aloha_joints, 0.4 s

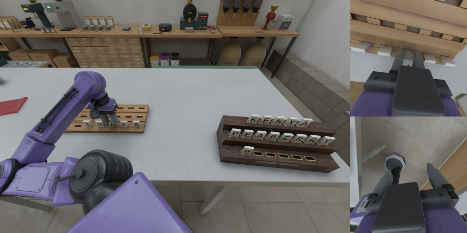R joints 166 51 29 62 8 -156 70, 431 -519 1386, 0 0 -100, -17 -99 0, 94. L joints 113 139 91 127 -34 -149 93, 183 555 1098, 0 1 -100, 71 -71 0, 29. Torso joints 838. Base. Head 45 46. Camera 107 57 1555, 49 49 -72, 71 -71 0
[1.971, 2.422, 1.587, 2.225, -0.591, -2.593, 1.629, 0.31, 2.905, 0.890, 0.510, 1.076, 0.137, -2.723, 1.229, 1.00, 0.838, 0.000, 0.000, 0.000, 0.788, 0.803]

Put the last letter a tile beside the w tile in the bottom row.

[1.902, 2.400, 1.660, 2.216, -0.542, -2.575, 1.632, 0.15, 2.905, 0.894, 0.512, 1.079, 0.132, -2.721, 1.228, 1.00, 0.839, 0.000, 0.000, 0.000, 0.785, 0.801]
